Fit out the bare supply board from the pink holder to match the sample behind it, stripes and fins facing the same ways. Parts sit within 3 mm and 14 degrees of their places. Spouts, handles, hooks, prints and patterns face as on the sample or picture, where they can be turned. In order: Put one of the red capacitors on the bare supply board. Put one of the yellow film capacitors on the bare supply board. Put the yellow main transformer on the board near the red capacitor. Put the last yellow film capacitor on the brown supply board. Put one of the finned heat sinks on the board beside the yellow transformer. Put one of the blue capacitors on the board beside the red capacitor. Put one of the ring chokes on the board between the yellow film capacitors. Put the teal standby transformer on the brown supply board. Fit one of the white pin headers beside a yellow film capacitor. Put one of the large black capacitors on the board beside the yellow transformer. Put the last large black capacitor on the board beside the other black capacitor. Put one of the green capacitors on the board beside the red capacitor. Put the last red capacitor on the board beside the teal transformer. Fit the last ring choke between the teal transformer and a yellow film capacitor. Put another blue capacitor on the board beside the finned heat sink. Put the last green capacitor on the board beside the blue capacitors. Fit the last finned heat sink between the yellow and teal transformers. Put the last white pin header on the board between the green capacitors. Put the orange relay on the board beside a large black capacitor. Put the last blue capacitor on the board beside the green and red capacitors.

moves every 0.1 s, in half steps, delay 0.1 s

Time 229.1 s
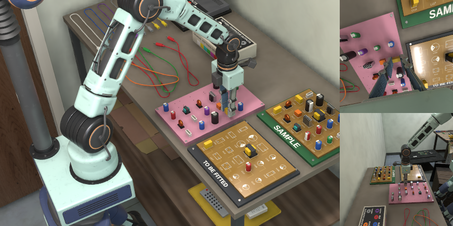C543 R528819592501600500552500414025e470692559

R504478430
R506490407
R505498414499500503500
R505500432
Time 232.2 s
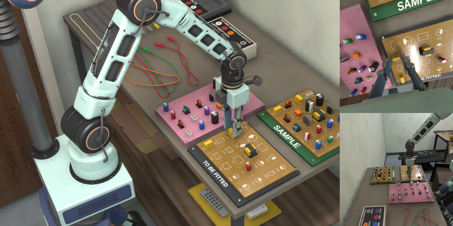C543 R529817569500600500552500414033e470687549

R495470516
R491482534
R480494566
R472500593
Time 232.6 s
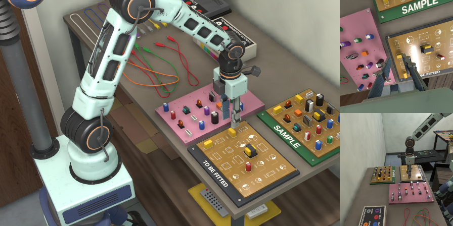C543 R528812574500600500551500414039e466685548

R465500615
R463500620
R462500619
R467502605502500499500
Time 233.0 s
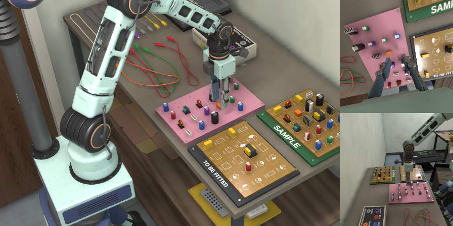C543 R520811599500600499552500414039e464688557

R478506575
R487510545
R495512521
R498512505
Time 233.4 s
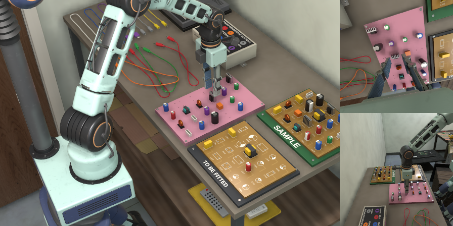C543 R516813613500600500552499414039e462692565

R500508500
hold
R500502500
hold
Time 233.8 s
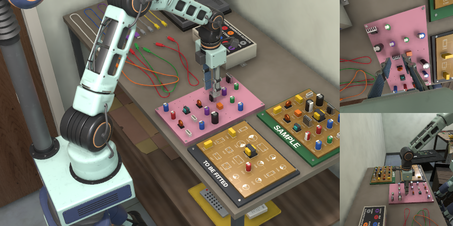C543 R516815613500600500552500414039e463693566

hold
hold
R500516500
R500530500
R502532499
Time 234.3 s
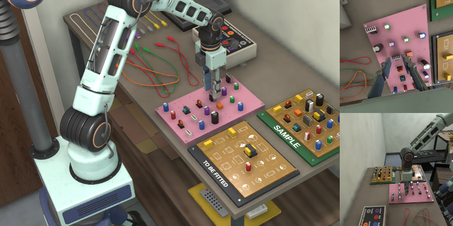C543 R516817613500600500552500414039e463693567

R501522497
hold
R500502500
hold
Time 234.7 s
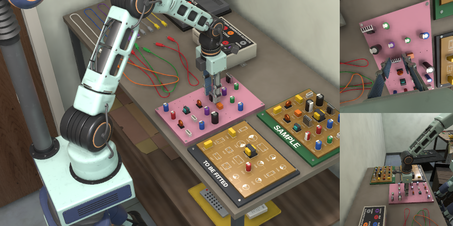C543 R516821613500600500552500414039e465695568

R500502500500500500484
hold
hold
hold
hold
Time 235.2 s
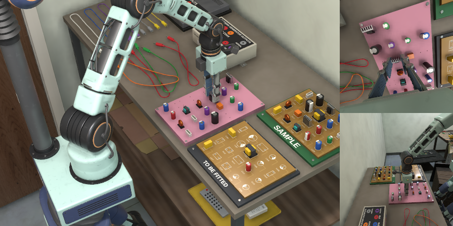C543 R516821613500600500552500414029e465696568

R500500500500500500492
hold
hold
R500488500
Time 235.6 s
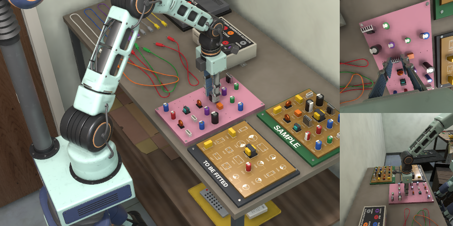C543 R516821613500600500552500414029e465696568

R501476497
R511464486
R521462467e492482480
R538472435e505482470
